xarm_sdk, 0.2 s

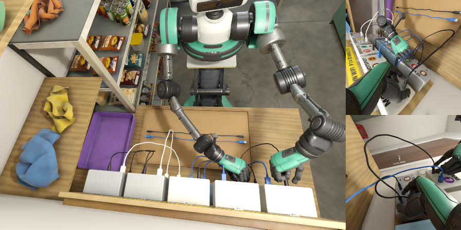R 692 119 211, 67 29 -68, 0 92 39, 16, tips 15 25 124, 15 69 125, 7 44 74, -10 40 66, -22 39 59. L 693 229 369, 64 26 -72, 7 92 39, 16, tips 15 -25 124, 15 -69 126, 6 -43 74, -10 -40 66, -21 -39 60. Base. Camera 770 -41 1034, -40 -16 -90, -9 99 -14
right.set_servo_cartesian([692.0, 119.1, 210.9, 149.9, 38.4, 160.4])
right.set_gripper_position(143)
right.move_thumb(15.0, 25.1, 124.3)
right.move_index(14.8, 68.9, 125.4)
right.move_middle(6.5, 43.7, 73.8)
right.move_ring(-10.0, 40.2, 65.7)
right.move_little(-21.7, 39.2, 59.1)
left.set_servo_cartesian([693.5, 228.8, 368.9, 151.5, 34.8, 158.2])
left.set_gripper_position(144)
left.move_thumb(15.5, -24.8, 123.8)
left.move_index(15.1, -68.5, 125.6)
left.move_middle(6.1, -43.5, 73.6)
left.move_ring(-9.6, -40.5, 65.9)
left.move_little(-21.3, -39.0, 59.5)
base.move(0.0, 0.0, 0.0)

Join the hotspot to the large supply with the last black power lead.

right.set_servo_cartesian([681.1, 118.3, 223.4, 149.8, 38.3, 160.4])
right.set_gripper_position(145)
right.move_thumb(14.9, 25.2, 124.3)
right.move_index(15.3, 68.9, 124.9)
right.move_middle(6.4, 43.9, 73.3)
right.move_ring(-10.0, 40.2, 65.9)
right.move_little(-21.1, 39.6, 58.4)
left.set_servo_cartesian([684.0, 228.6, 379.4, 151.5, 34.8, 158.7])
left.set_gripper_position(141)
left.move_index(14.6, -67.8, 124.8)
left.move_middle(5.8, -43.9, 73.9)
left.move_ring(-9.6, -40.4, 65.1)
left.move_little(-20.9, -38.8, 59.6)
base.move(0.2, 0.0, 0.0)
